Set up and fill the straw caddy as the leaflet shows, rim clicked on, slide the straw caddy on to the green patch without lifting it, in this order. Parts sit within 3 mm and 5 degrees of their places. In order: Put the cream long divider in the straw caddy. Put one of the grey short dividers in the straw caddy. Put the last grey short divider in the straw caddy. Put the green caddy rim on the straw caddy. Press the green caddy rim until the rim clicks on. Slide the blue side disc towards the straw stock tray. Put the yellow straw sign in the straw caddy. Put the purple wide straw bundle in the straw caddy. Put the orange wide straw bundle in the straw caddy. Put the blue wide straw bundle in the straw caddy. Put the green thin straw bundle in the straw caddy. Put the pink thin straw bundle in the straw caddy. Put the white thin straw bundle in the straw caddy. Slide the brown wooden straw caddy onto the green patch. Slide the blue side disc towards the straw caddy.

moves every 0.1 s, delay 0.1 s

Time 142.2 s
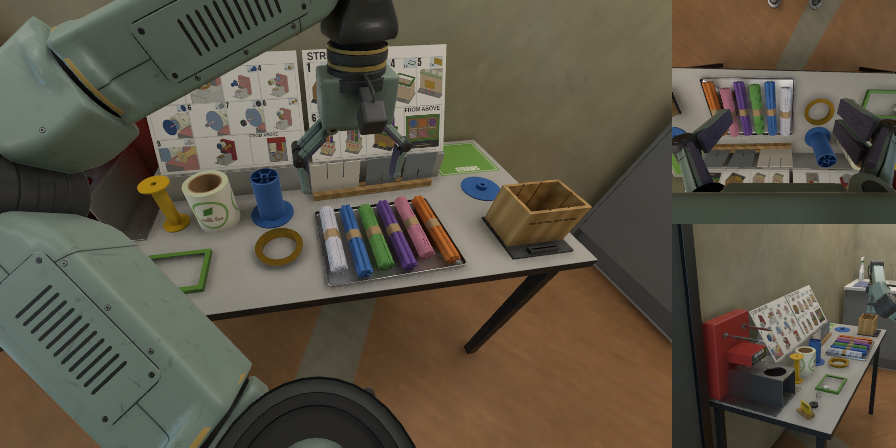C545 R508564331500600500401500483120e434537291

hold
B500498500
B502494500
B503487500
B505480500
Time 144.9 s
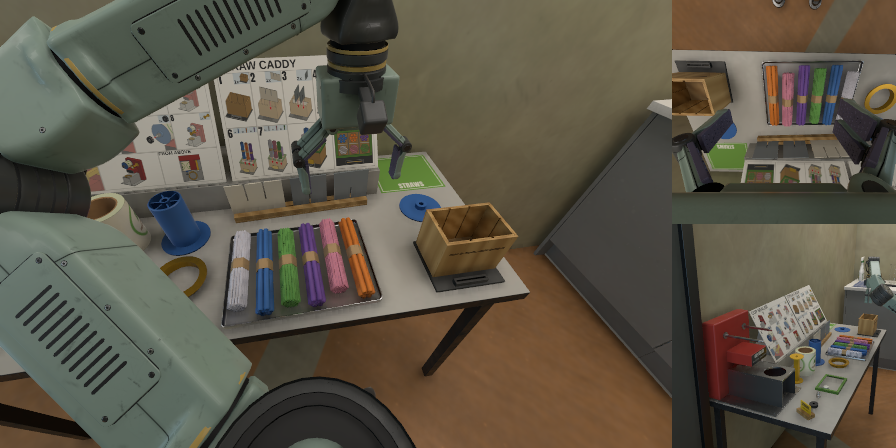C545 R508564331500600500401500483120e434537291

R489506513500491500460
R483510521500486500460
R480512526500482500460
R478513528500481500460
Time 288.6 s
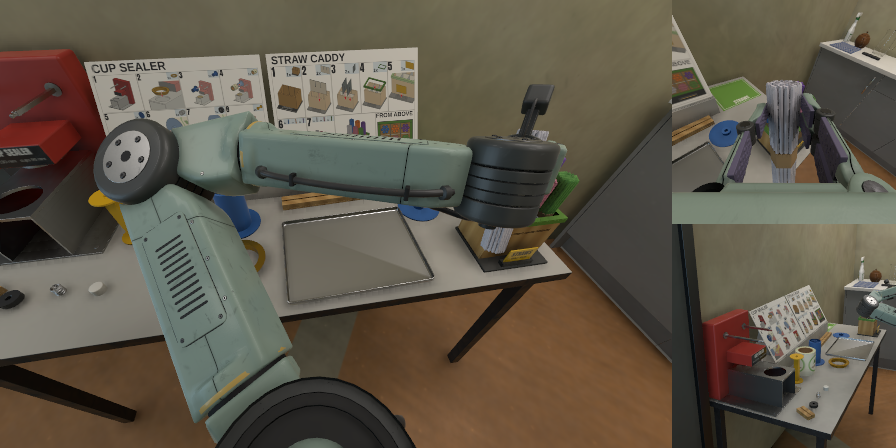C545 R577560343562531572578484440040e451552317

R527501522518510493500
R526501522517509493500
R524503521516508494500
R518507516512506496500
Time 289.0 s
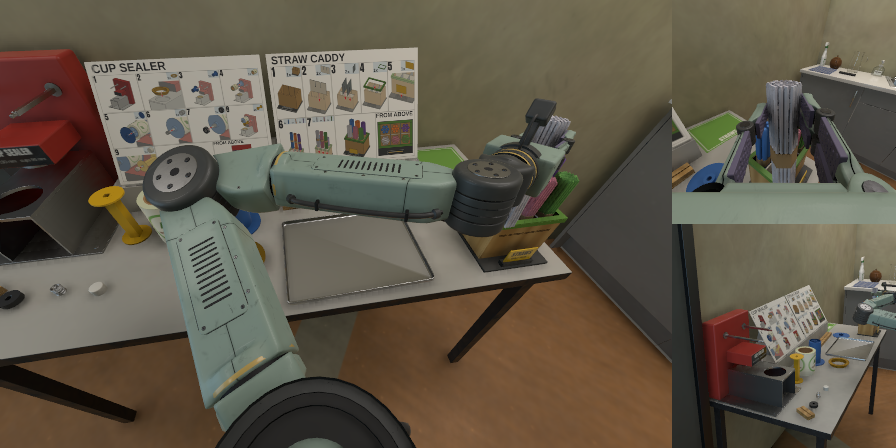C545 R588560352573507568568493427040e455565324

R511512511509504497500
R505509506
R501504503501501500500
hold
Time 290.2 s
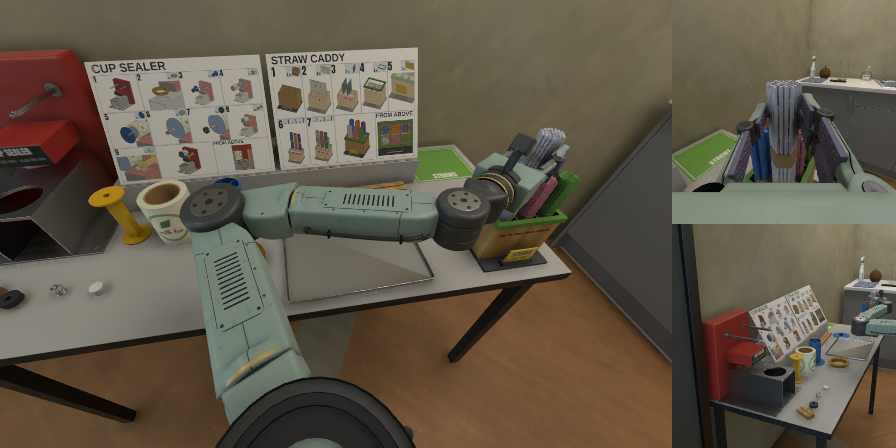C545 R593570357578495563563501422040e456582326

R502531501499500501500
R502533502498500502500
R503532503498500502500
R503531502498500502500
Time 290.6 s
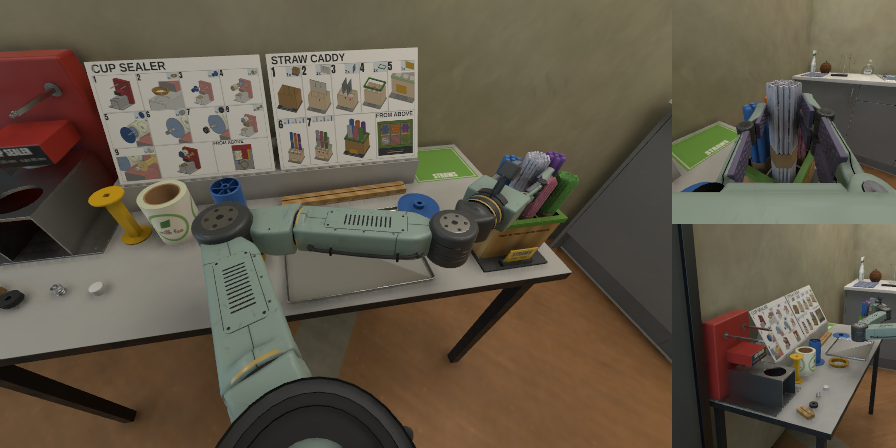C545 R594582357578496563563500422040e457591326

R503528502498500502500
R501520501499500502500
R500514500
R500507500
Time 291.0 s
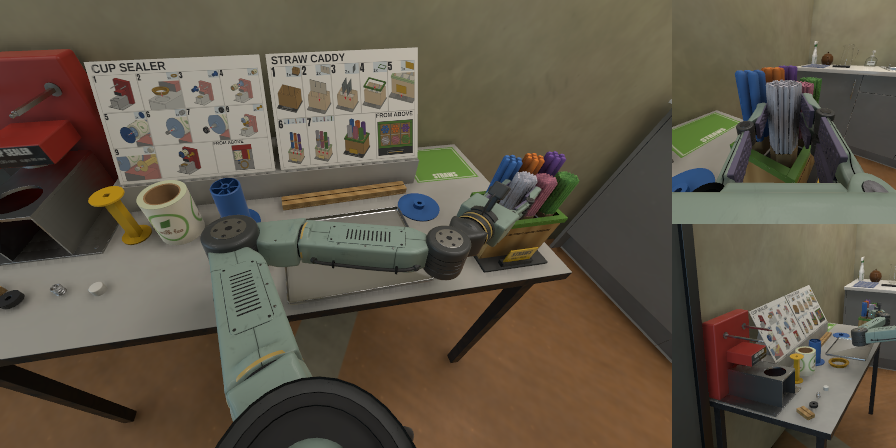C545 R595593358578500563563500422040e457598326

hold
hold
R500500500500500500508
hold
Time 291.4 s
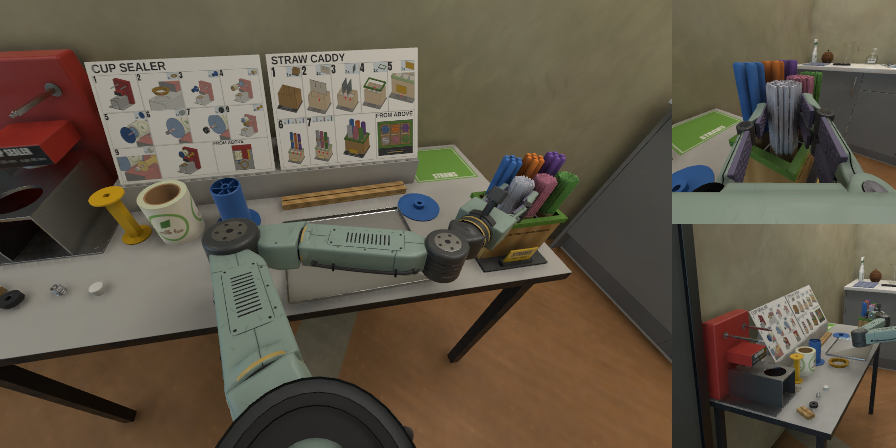C545 R595595358578500563563501422040e457599325

hold
hold
hold
hold
R491498493
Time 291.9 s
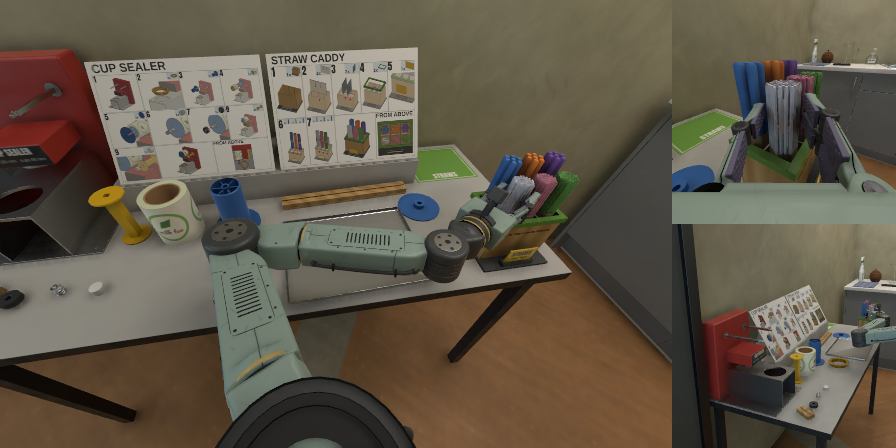C545 R595595358578500563563501422048e457599325

R484497485499499500540
R489498480495495499540
R501500480490491499540
R513503482487489499540
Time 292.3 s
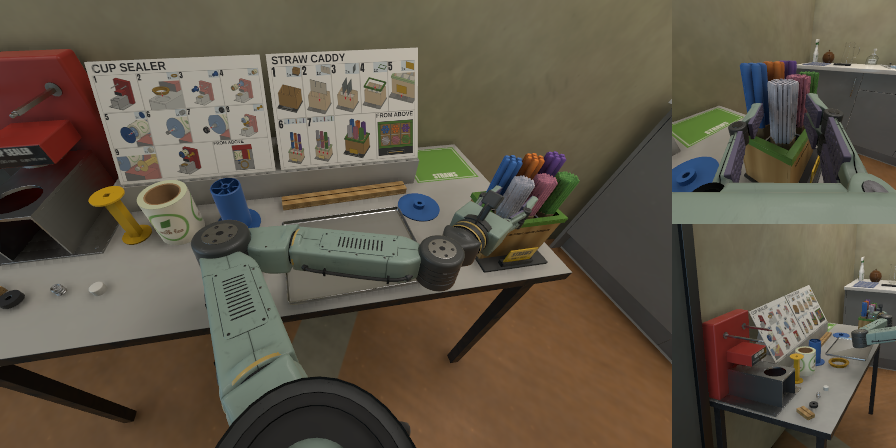C545 R591594353576501565565498424056e455599324

R520505486486488499540e554509521
R523505489486487499500
R524506489486487499500
R524505488486488498500
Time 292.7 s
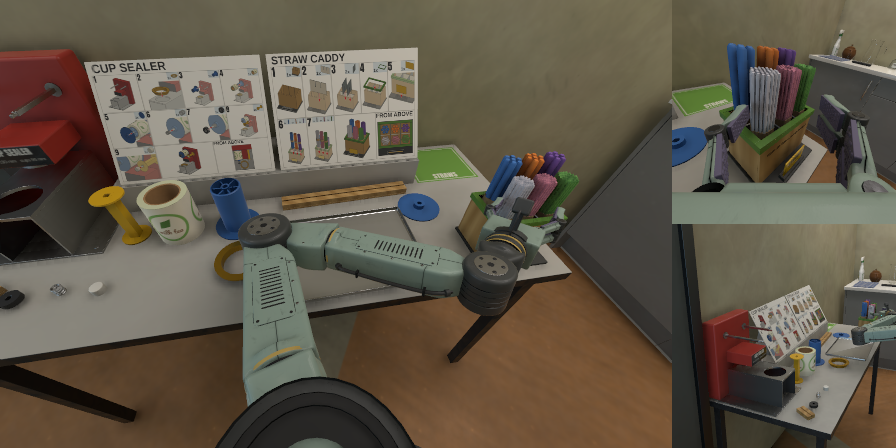C545 R597596347564514575576484438091e474601332

R523506488486488498500
R521506490486488499500
R519508492487488499500
R515512495488489499500
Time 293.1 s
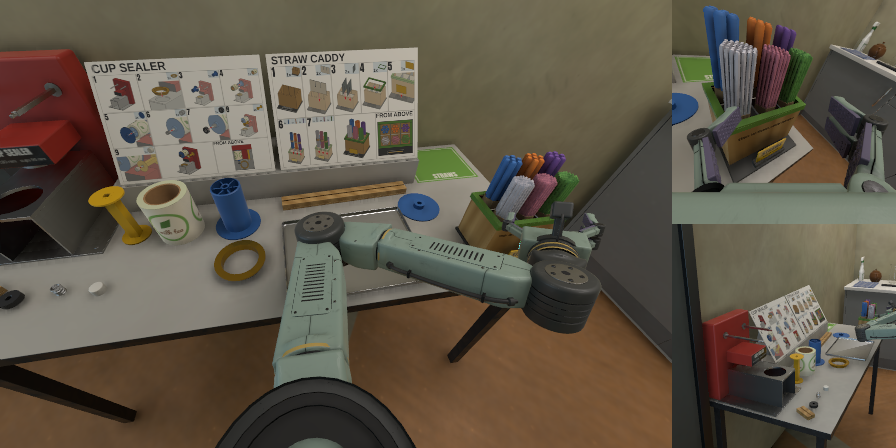C545 R607598342551528581585471456104e498604335

R510516498489490499500
R505519502490491499500
R503521505491492499500
R501521507491492499500
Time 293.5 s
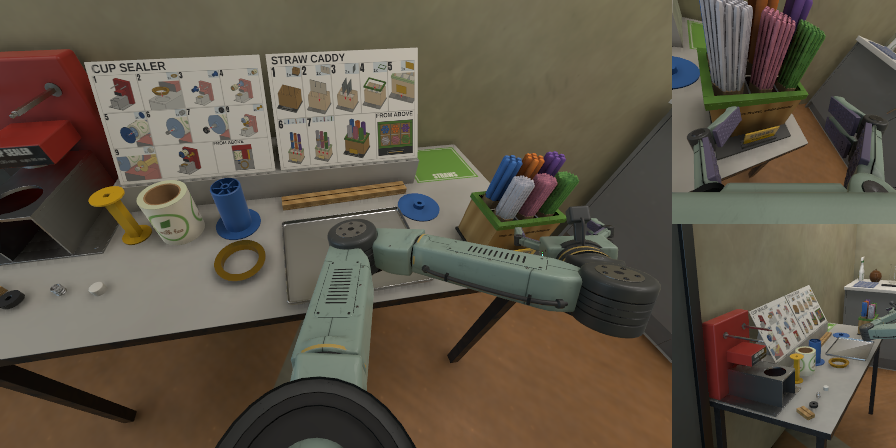C545 R611604341540541582590464474104e512607333

R501522507491493500500
R501523506491493500500
R500523507492492499500
R501522506492492499500
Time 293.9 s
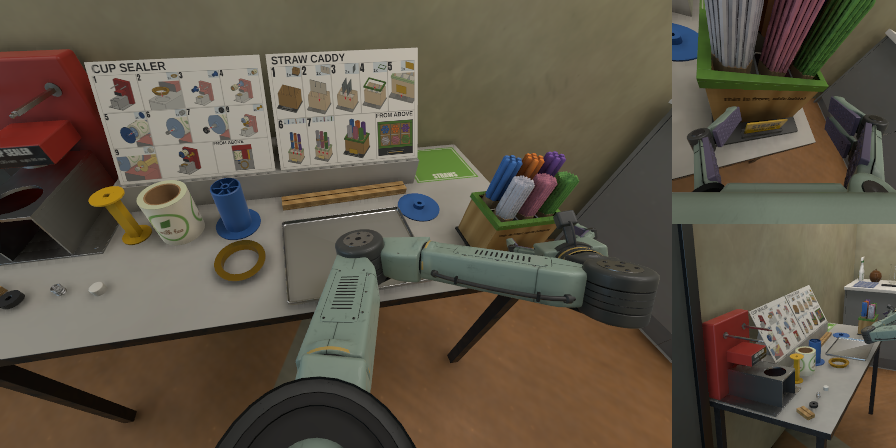C545 R612614344531552580592461489104e515612330

R501522506492493499500
R500519505493494499500
R500515505494495499500
R500508503496497500500
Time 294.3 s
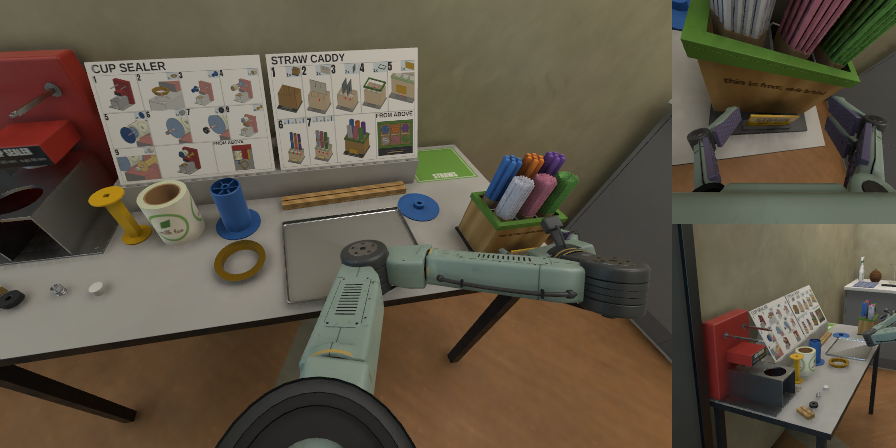C545 R612622347524560577591459503104e518617328

R500503501
hold
hold
hold
Re497487506
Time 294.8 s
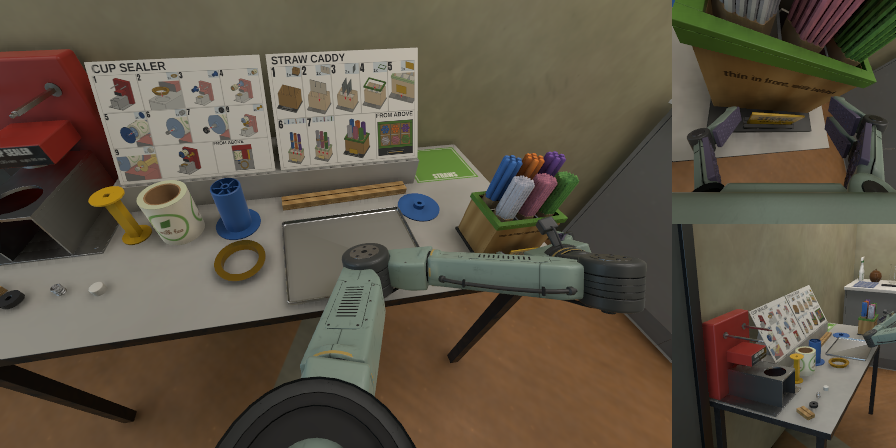C545 R612625347522562575591460507104e518618327

Re495473512
R500499500e494465514
Re494463513
Re494463511
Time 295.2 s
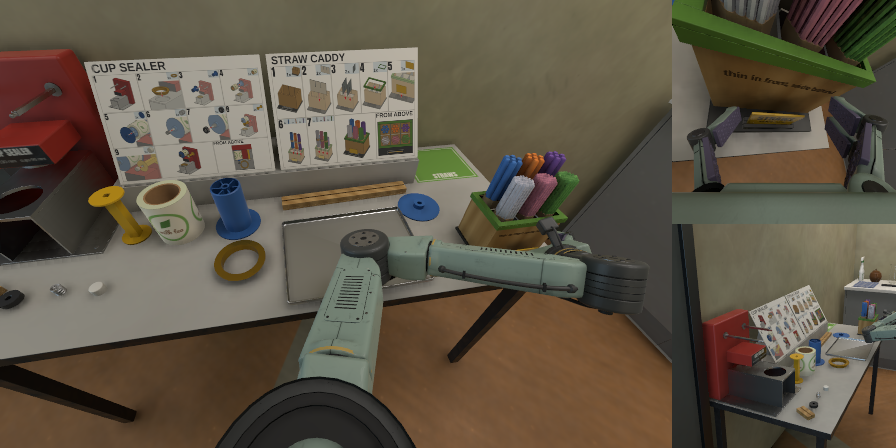C545 R612624347522562575591460507104e517609331

Re496462509
Re497462507
Re498475504
hold
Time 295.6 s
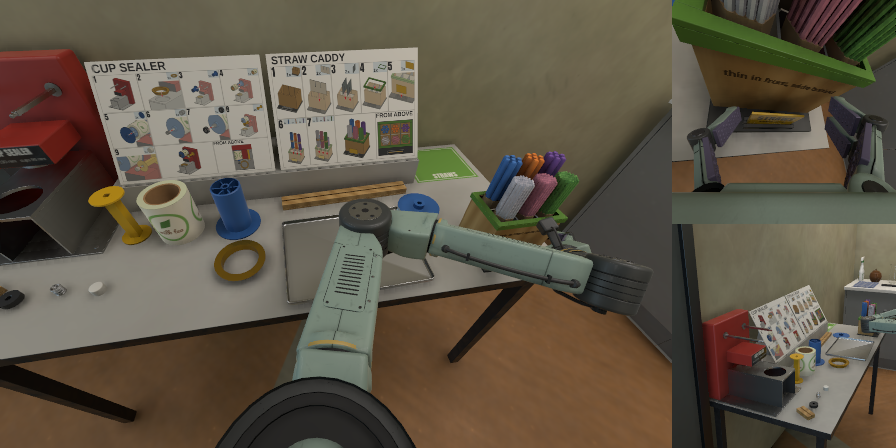C545 R612625347522562575591459507104e515594335

hold
hold
R500500503
R499501507
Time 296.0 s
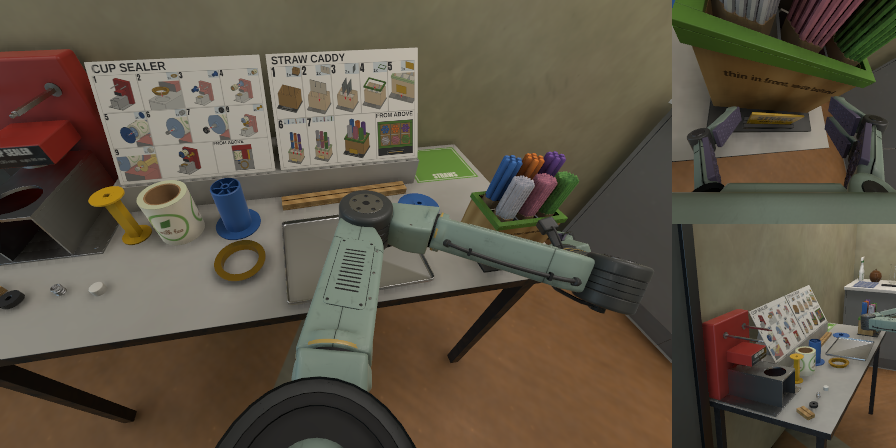C545 R612624347522562575591460507104e515591335

R499502509
R499502509
R499501511
R498501515
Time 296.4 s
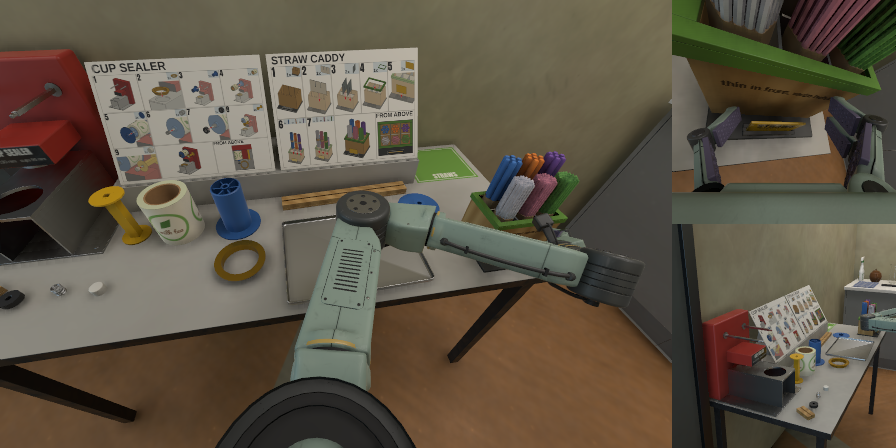C545 R612625350522562575591460507105e514592335

R496501524
R495501530
R494500535e486497502
R493500538e485496502
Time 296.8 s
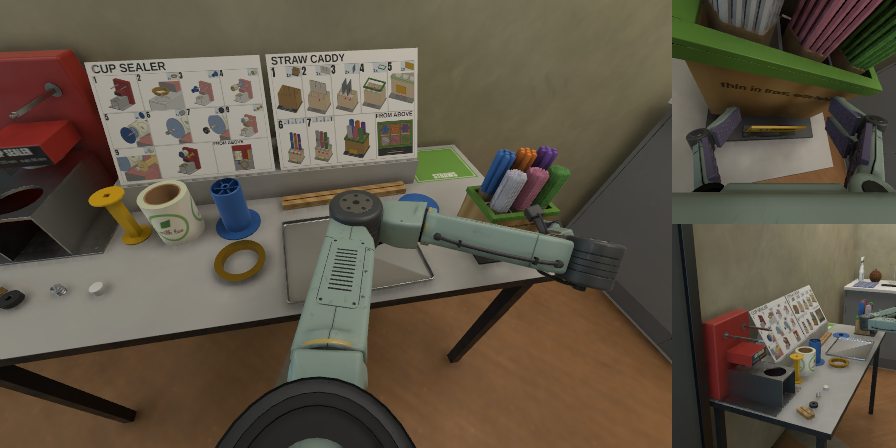C545 R611625358522562575591460507105e510592336

R492500541e484495502
R492500545
R491500548
R491500548
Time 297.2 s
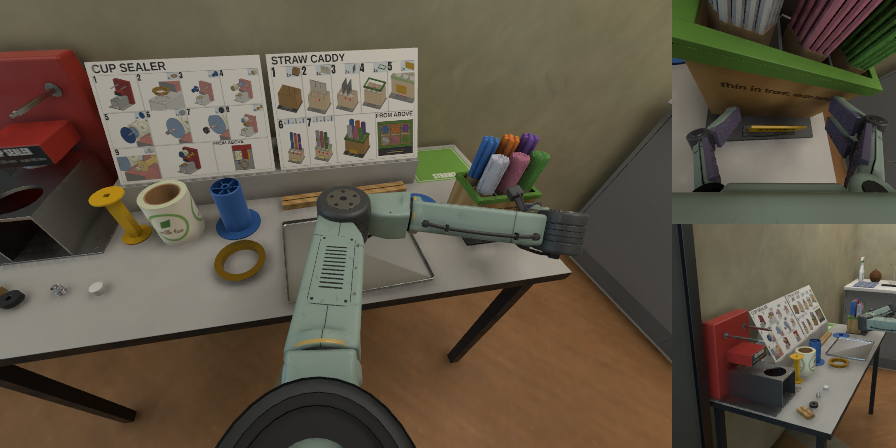C545 R609625374522563575591460506105e505590337

R491500549
R491500550
R491500550
R491500548
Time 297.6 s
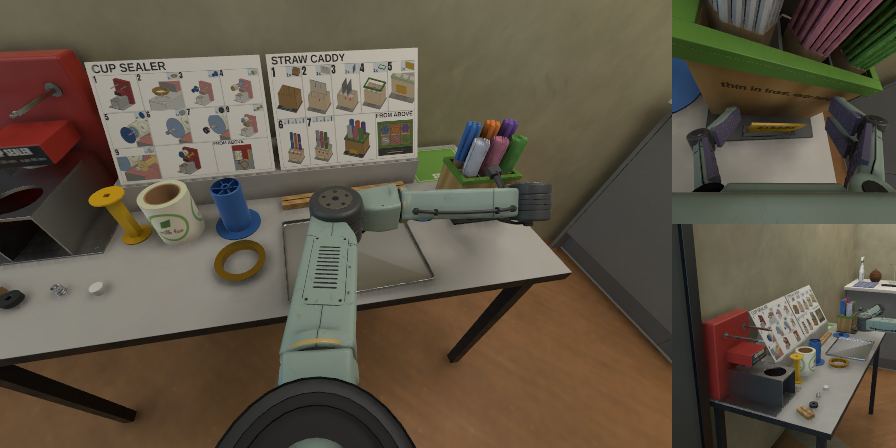C545 R606625393522563575591460507105e502590337

R491500549e502496500
R491500549
R491499548
R491499548
